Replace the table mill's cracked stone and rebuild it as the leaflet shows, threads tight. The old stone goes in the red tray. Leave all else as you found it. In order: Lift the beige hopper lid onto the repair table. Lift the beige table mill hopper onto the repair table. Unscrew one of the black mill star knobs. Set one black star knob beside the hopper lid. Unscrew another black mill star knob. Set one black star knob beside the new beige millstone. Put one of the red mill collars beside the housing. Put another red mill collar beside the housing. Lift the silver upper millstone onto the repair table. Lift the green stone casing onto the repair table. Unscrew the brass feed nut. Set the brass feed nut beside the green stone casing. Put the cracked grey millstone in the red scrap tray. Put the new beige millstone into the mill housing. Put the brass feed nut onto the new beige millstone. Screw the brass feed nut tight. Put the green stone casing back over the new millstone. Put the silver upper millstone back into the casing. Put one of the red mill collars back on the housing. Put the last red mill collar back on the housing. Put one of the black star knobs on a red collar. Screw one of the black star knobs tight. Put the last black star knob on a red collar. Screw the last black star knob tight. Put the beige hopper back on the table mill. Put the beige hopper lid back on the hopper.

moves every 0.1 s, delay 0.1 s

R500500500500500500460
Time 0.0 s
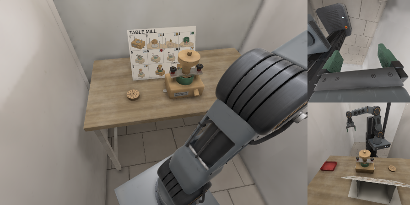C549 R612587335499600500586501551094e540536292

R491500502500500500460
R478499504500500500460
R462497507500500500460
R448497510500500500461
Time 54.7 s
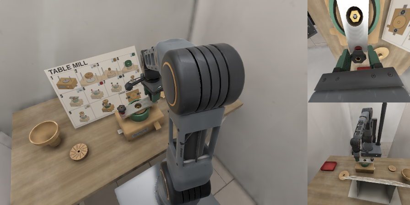C549 R497625369500600500459500591046e517535297

R500499499500557501500
R500499500500558501500
R501500500500557500500
R500500500500557500500
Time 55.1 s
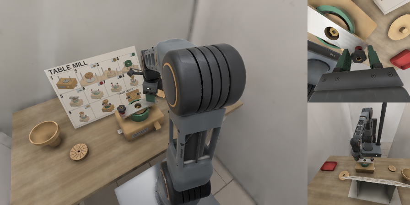C549 R497624369500600500543500590046e517535296

R500500500500557501500
R500500500500557501500
R500500500500557500500
R500500500500557500500
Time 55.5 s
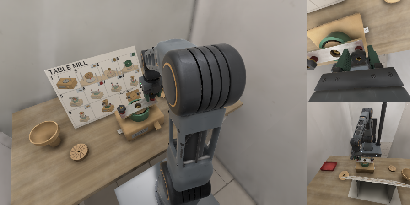C549 R497625369500600500597500525046e517535296

R500500500500558501500
R500500500500558501500
R500500500500557500500
R500500500500557500500
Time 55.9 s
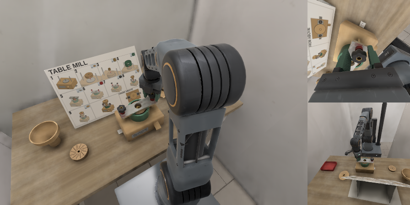C549 R497625369500600500574500433046e517535296

R500500500500557501500
R500500500500557501500
R500500500500557500500
R500500500500557500500
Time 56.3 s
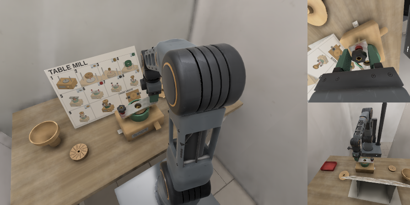C549 R497625369500600500497500400046e517535296

R500500500500557500500
R500500500500549500500
R500500500500526500500
hold
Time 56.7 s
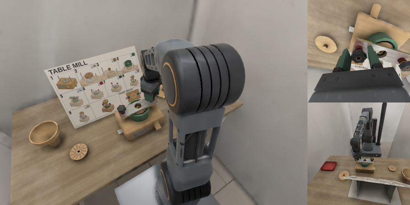C549 R497625369500600500445500417046e517535297

R500500500500501500500
hold
hold
R500500500500499500460
